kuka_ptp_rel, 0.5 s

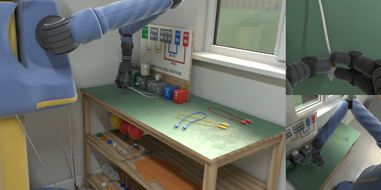R joints 111 6 -115 115 -59 10 -6, 575 130 52, -2 2 -100, -92 -39 1, 0, tips 0 -14 159, 15 6 159, -15 13 161. Torso joints 578. Base. Camera -303 -1513 571, 50 82 -29, 86 -51 4

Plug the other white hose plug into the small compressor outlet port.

PTP_REL {A1 -4.26, A2 -5.41, A3 4.87, A4 -9.11, A5 -4.76, A6 -0.94, A7 41.81}
GRIP(0.0)
